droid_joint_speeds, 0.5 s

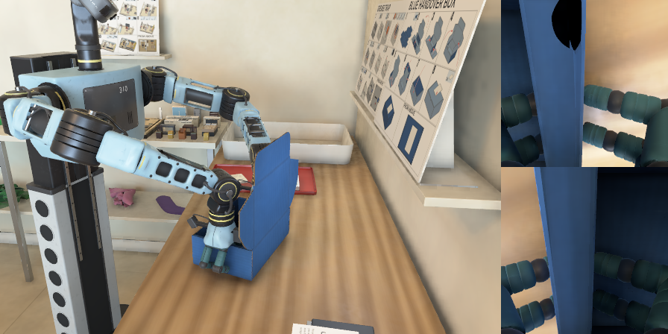R joints 93 22 -121 78 99 -62 -37, 520 -120 13, -1 0 -100, 0 100 0, 10, tips 19 -14 108, 19 12 107, -19 13 107, -19 -14 108. L joints 77 28 -97 79 81 -75 -37, 519 123 12, 0 0 -100, -1 100 0, 5, tips 19 4 108, 19 -17 107, -19 -17 107, -19 4 107. Torso joints 689. Base. Camera 932 -855 592, -39 85 -35, 91 42 1

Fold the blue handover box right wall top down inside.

[0.00, 0.00, 0.00, 0.00, 0.00, 0.00, 0.00, 0.93, 0.000, 0.000, 0.000, 0.000, 0.000, 0.000, 0.000, 0.000, 0.000, 0.000, 0.000, 0.000, 0.00, 0.00, 0.00, 0.00, 0.00, 0.00, 0.00, 1.00, 0.000, 0.000, 0.000, 0.000, 0.000, 0.000, 0.000, 0.000, 0.000, 0.000, 0.000, 0.000, 0.000, 0.019, -0.018, 0.227]
